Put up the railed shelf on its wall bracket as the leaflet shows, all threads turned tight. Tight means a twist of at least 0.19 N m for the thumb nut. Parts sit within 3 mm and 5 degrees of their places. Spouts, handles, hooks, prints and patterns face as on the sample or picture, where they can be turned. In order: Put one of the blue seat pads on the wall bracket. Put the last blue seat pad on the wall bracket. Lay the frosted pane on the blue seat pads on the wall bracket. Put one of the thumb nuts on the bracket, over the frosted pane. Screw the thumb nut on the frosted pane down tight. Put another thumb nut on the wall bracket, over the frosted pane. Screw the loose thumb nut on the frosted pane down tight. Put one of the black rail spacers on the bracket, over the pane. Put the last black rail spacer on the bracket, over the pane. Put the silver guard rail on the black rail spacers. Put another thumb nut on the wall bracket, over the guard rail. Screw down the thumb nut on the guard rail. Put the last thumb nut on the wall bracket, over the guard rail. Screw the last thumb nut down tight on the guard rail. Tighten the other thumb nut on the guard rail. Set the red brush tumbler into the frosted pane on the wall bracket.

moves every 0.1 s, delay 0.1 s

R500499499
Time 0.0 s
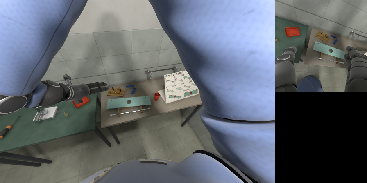C547 R429599338498573568592474530152t500408677i515590678m485590678e491466333

B504502497
B514507490
B526513482
B533517477
B534517477
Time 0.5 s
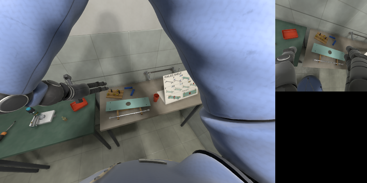C547 R428599340498573568592475530152t500408677i515590678m485590678e491466333

B529515481
B518509488
hold
hold
hold
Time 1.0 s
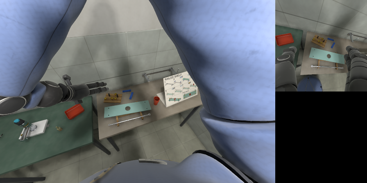C547 R429599337498573568592474530152t500408677i515590678m485590678e491465331

hold
hold
hold
hold
hold
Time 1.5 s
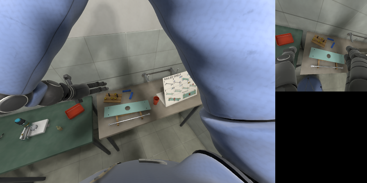C547 R429599339498573568592474530152t500408677i515590678m485590678e492466333

hold
hold
hold
hold
hold
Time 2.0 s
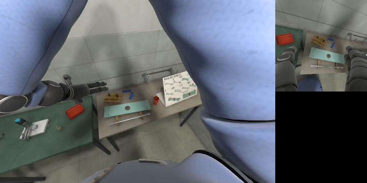C547 R429599339498573568592474530152t500408677i515590678m485590678e491466333

hold
hold
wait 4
R502499501500502503500t500507500i500493500m500493500e504496499
R504499505501504506500t500512500i500488500m500488500e507491496
R505500511501505508500t500511500i500489500m500489500e510487494
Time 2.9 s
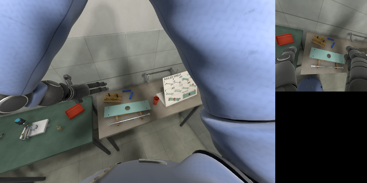C547 R429599339497573568593477528152t500412677i515586679m485586679e492464331

R507501518500507510500t500509499i500490499m500490499e513483492
R509502523500509513500t500507499i500489499m500489499e515479489
R511502525500510515500t500506500i500489500m500489500e515480489
R512502525500510516500t500506500i500488500m500488500e520490502
R513503525500510516500t500507500i500488500m500488500e524501517
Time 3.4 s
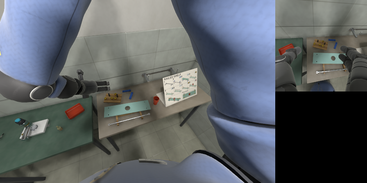C547 R433601350492572569599496515122t500425676i515570678m485570678e497455326

R515505525499510516500t500508500i500488500m500488500e526508523
R516504525499511516500t500508500i500488500m500488500
R516504522499511516500t500508500i500488500m500488500
R516504520499510515500t500509500i500488496m500488496
R517505520499510515500t500510500i500488490m500488490e532516527
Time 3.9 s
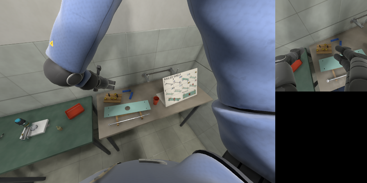C547 R440603364485569570596527494093t500436677i515552678m485552678e511458336

R517504520499511515500t500510500i500487484m500487484e535520530
R518505519498511515500t500510500i500488486m500488486e535519527
R519505518498511515500t500511493i500490491m500490491e534514521
R519504517498511515500t500512489i500497497m500497497
R518503515498510515500t500512485i500497499m500497499
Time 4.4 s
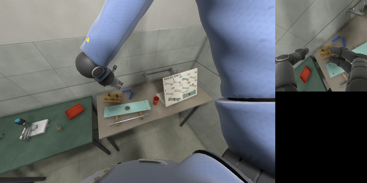C547 R450606376479567571581553474058t500451676i515532661m485532661e528465349

R518502515497510515500t500513488
R518501514496511515500t500509494i500499500m500499500
R516500513495511515500t500501503i500496499m500496499
R514499512495511514500t500494504i500499500m500499500e540511509
R511497511495511514500t500499498e537509506
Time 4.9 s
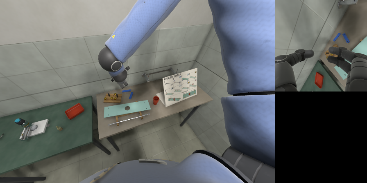C547 R460608385475566571556570455039t500468661i515530660m485530660e549472357

R507497509494511513500t500503495
R505497507493511513500
R505498506494512513500
R505499506494513512500t500502500
R505500505494513512500t500502500
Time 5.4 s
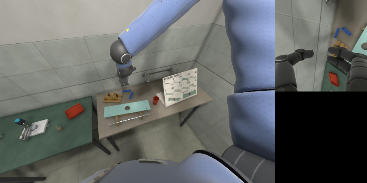C547 R465607391474568569522574436038t500468659i515529660m485529660e566477360

R505501504494514511500
R506501504494514510500e507505502
R505500505494515509500
R504499506493515509500
R503500507492515508500
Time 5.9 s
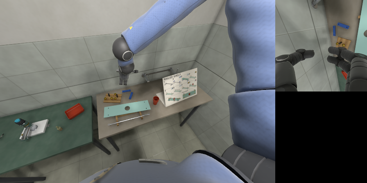C547 R468608394479571567488566426037t500469659i515529660m485529660e569479361

R503501508492515507500
R501501508491515506500
R500501508491515506500e505505502
R499501508491515507500e506506503
R500501508490515507500e508509504
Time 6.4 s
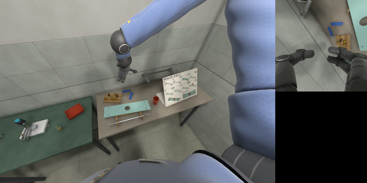C547 R470609399487580559459550424037t500469659i515529660m485529660e571481362

R500502508490515507500
R500503508491515506500
R500503507491515506500
R499502507491515506500
R499502507491515506500
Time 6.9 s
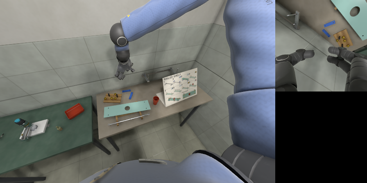C547 R470612404491588546432529432037t500469659i515529660m485529660e574486365

R500502506490515506500e509512505
R500502506490515507500e509512504
R500501506491515506500
R500501505491514505500
R499501505492514505500
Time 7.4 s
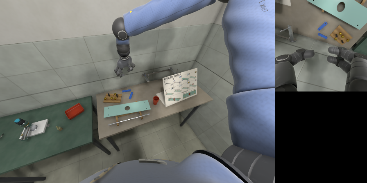C547 R471613407492594532413509451037t500469659i515529660m485529660e577492367

R499501504493511504500
R500500502495508503500
R500499500
hold
hold
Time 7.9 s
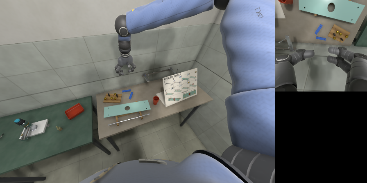C547 R471614409491597524406500465037t500469659i515529660m485529660e579495368

R498498499500500500500
R499499499
R499504500
R498510502
R496518505500501500500
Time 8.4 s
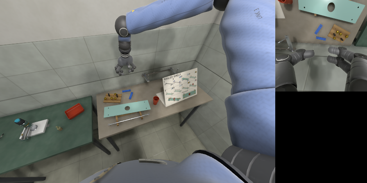C547 R471617410491597524406500465037t500469659i515529660m485529660e579497369

R495524506500504501500e493516508
R495527506499509502500
R495524507499514503500
R496523506499517504500
R496521505499518505500
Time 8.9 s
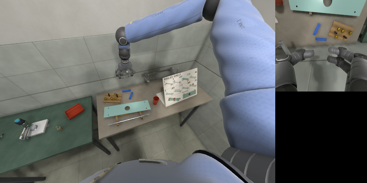C547 R469630414492597523401496484037t500469659i515529660m485529660e575507373

R496521505498518505500
R496520505498518504500e495521507
R495520506499518504500
R495520505499518504500
R496520506498518504500
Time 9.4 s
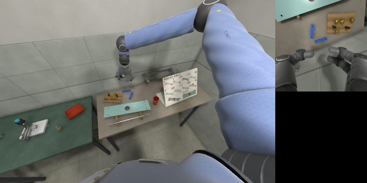C547 R467643418492597522403487519037t500469659i515529660m485529660e573518377

R497520506498518504500
R496521506499518504500e495522505
R496520506499517504500e493522505
R495520506499517504500e494523505
R495520506499518504500e495522504
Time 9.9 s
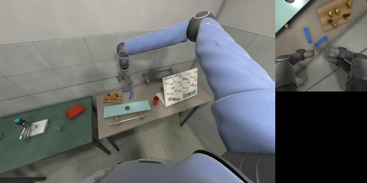C547 R465655422492597522416482551037t500469659i515529660m485529660e570530380

R496520505498518504500
R496519506499518504500
R496520507499518504500
R496520506499518504500
R496521506498518503500
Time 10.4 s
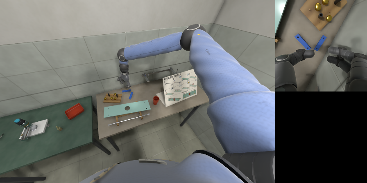C547 R463666426492598521440479577037t500469659i515529660m485529660e567542381

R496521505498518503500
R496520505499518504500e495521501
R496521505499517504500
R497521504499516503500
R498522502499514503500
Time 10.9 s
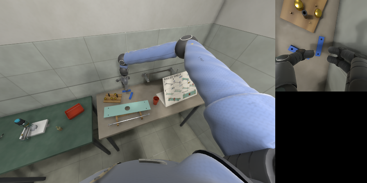C547 R461679429493598519470480593037t500469659i515529660m485529660e564554382

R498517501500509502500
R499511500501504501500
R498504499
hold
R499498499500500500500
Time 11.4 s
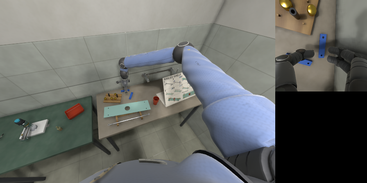C547 R461685429493598520479479595037t500469659i515529660m485529660e563559381

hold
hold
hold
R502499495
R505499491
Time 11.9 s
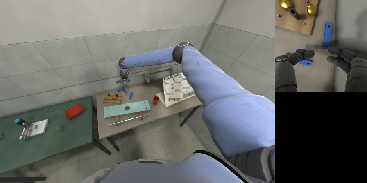C547 R461685429493598520479479596037t500469659i515529660m485529660e563559381

R507499488500498499500e508498499
R507498487500496499500e505495500
R506498487499491498500e504496500
R507500488498486496500e502497500
R506498491498483496500e500493500
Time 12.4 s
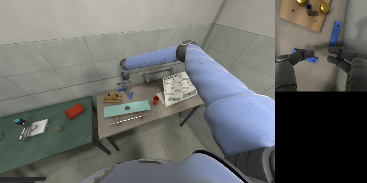C547 R465685423493598518469481593037t500469659i515529660m485529660e567558381

R505499491498483496500
R505498491498483496500
R506500489497483496500
R506498490497483496500
R505498490498482496500
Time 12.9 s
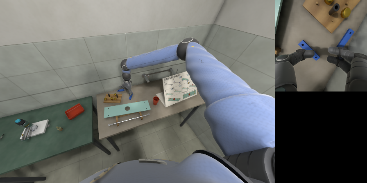C547 R469686419495599512439487578037t500469659i515529660m485529660e568554381

R505499490498483497500e498492501
R505499491497483497500
R505498491497483497500
R506499490497482498500
R506499490497482498500
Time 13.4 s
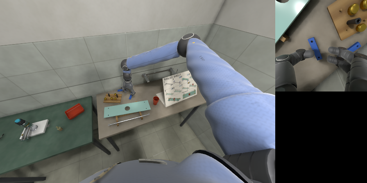C547 R472686413498600506414495551037t500469659i515529660m485529660e568549381

R505499490497483498500
R505499490497484498500e496493500
R505499491497484498500
R504499492498488499500
R503499493499493499500
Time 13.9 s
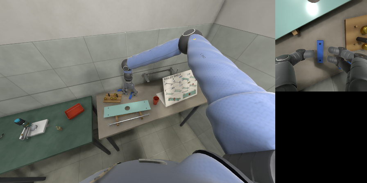C547 R476685409500600501403499524037t500469659i515529660m485529660e567544381

R502499495
hold
hold
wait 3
R498498498
hold
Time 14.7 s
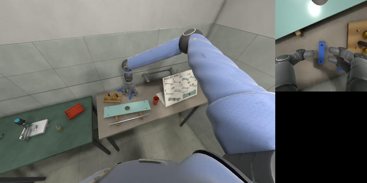C547 R476685408500600500402500521037t500469659i515529660m485529660e567544381

hold
hold
R499502499
R499506498
R498513498
R498518499500499501500
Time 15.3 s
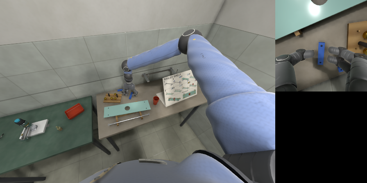C547 R476687407500600500402500521037t500469659i515529660m485529660e566546381

R499520499e496515502
R500518499500500500500
R499512499
R499509498
hold
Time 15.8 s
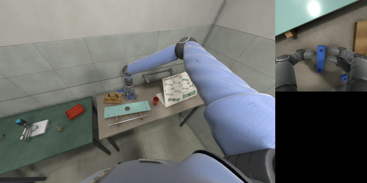C547 R476699407500600500402500521036t500469659i515529660m485528660e565554382

hold
R500502499t500505500i500495500m500495500
R500503499
R500503499
Ri500496501m500496501
